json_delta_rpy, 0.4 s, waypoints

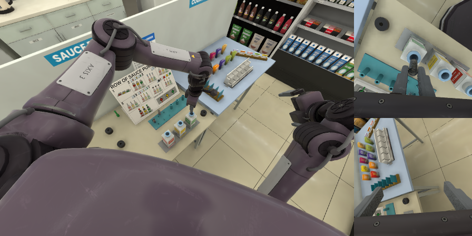R 494 -291 1191, 64 0 -77, -58 -65 -49, 110. L 540 67 988, 0 1 -100, -100 5 0, 17. Base. Camera 120 19 1580, 47 16 -87, 31 -95 0

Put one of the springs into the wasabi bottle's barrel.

{"right": {"position": {"x": 0.1, "y": 0.9, "z": 0.1}, "rotation": {"roll": -0.1, "pitch": 0.0, "yaw": 0.0}}, "left": {"position": {"x": -0.5, "y": -4.4, "z": -2.6}, "rotation": {"roll": -0.5, "pitch": -0.2, "yaw": -1.2}, "grip": 0.12}}
